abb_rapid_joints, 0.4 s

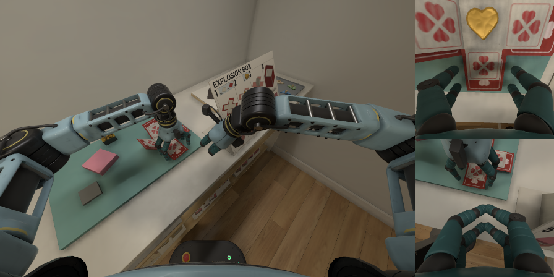R joints 92 42 -85 125 -100 66 -62, 422 -1 920, 28 45 -85, 85 -53 0, 0, tips 19 -3 130, 19 6 131, -19 5 130, -19 -5 130. L joints 78 38 -78 101 -98 97 18, 469 130 839, 0 0 -100, 72 -70 0, 87, tips 19 52 131, 19 -52 131, -19 -52 131, -19 52 131. Torso joints 583. Base. Camera 132 0 1280, 66 0 -75, 0 -100 0
T_ROB_R: MoveAbsJ [91.9,41.9,-84.8,124.9,-99.6,65.6,-62.3], vmax, fine, tool0;
T_ROB_R: g_MoveTo 0.0;
T_ROB_R: Set_thumb [18.6,-2.6,130.1];
T_ROB_R: Set_index [18.6,6.5,130.7];
T_ROB_R: Set_middle [-18.6,4.6,130.0];
T_ROB_R: Set_ring [-18.6,-4.6,130.1];
T_ROB_L: MoveAbsJ [78.3,38.1,-77.8,101.4,-98.0,96.6,17.7], vmax, fine, tool0;
T_ROB_L: g_MoveTo 87.2;
T_ROB_L: Set_thumb [18.8,51.8,130.8];
T_ROB_L: Set_index [18.6,-51.6,131.1];
T_ROB_L: Set_middle [-18.6,-52.1,131.4];
T_ROB_L: Set_ring [-18.6,51.5,131.1];
Set_torso [583.2];
Set_base [0.0,0.0,0.0];

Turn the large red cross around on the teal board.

T_ROB_R: MoveAbsJ [91.9,41.6,-84.8,124.7,-99.6,65.7,-62.2], vmax, fine, tool0;
T_ROB_R: Set_thumb [18.6,22.2,112.8];
T_ROB_R: Set_index [18.6,-31.8,100.3];
T_ROB_R: Set_middle [-18.6,-31.4,100.6];
T_ROB_R: Set_ring [-18.6,31.4,100.6];
T_ROB_L: MoveAbsJ [77.1,38.5,-78.5,101.5,-99.2,95.1,17.5], vmax, fine, tool0;
T_ROB_L: g_MoveTo 87.6;
T_ROB_L: Set_thumb [18.9,51.9,130.8];
T_ROB_L: Set_index [18.6,-52.0,131.1];
T_ROB_L: Set_middle [-18.6,-52.5,131.3];
T_ROB_L: Set_ring [-18.6,51.9,131.1];
